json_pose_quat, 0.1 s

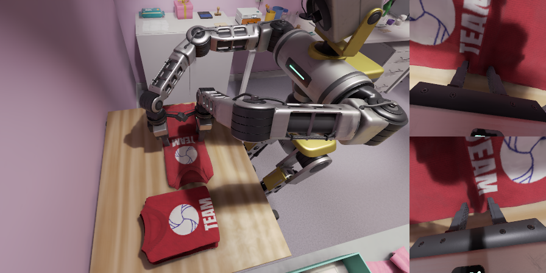R 520 -104 817, -13 1 -99, 6 100 0, 41. L 378 -93 816, 9 -1 -100, -7 -100 0, 41. Base. Camera 533 403 1455, -21 -59 -78, -96 28 5
{"right": {"position": [0.520, -0.104, 0.817], "rotation": [0.065, -0.031, -0.997, -0.001], "gripper": 0.041}, "left": {"position": [0.378, -0.093, 0.816], "rotation": [0.002, 0.998, -0.033, 0.044], "gripper": 0.041}, "base": [0.000, 0.000, 0.000]}

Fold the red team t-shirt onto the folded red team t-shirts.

{"right": {"position": [0.520, -0.104, 0.814], "rotation": [0.070, -0.032, -0.997, 0.000], "gripper": 0.038}, "left": {"position": [0.378, -0.092, 0.814], "rotation": [0.001, 0.999, -0.033, 0.043], "gripper": 0.038}}
